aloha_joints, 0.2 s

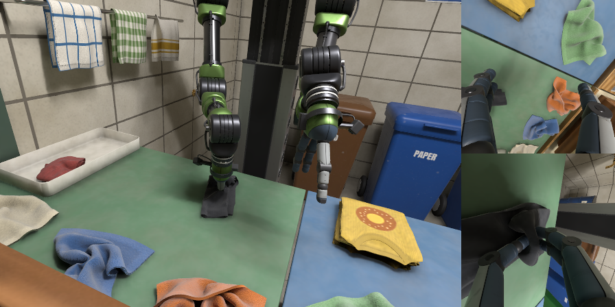R joints -30 21 73 1 -100 -166, 418 8 843, -70 -21 -69, -66 -19 73, 5, tips 0 -19 144, 12 3 147, -12 3 146. L joints 2 16 111 -14 -81 -165, 614 270 1012, 13 5 -99, 93 34 14, 126, tips 0 75 145, 12 -74 147, -12 -74 147. Torso joints 656. Base. Camera 1111 264 1273, -86 -29 -43, -36 93 8
[0.030, 0.282, 1.936, -0.244, -1.410, -2.883, 1.00, 0.000, 0.075, 0.145, 0.012, -0.074, 0.147, -0.012, -0.074, 0.147, -0.530, 0.373, 1.266, 0.025, -1.751, -2.891, 0.04, 0.000, -0.019, 0.144, 0.012, 0.003, 0.147, -0.012, 0.003, 0.146, 0.656, 0.000, 0.000, 0.000]

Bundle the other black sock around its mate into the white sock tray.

[0.030, 0.282, 1.936, -0.244, -1.410, -2.883, 1.00, 0.000, 0.075, 0.145, 0.012, -0.074, 0.147, -0.012, -0.074, 0.147, -0.530, 0.373, 1.266, 0.025, -1.751, -2.891, 0.10, 0.000, -0.018, 0.145, 0.012, 0.015, 0.146, -0.012, 0.015, 0.146, 0.656, 0.000, 0.000, 0.000]
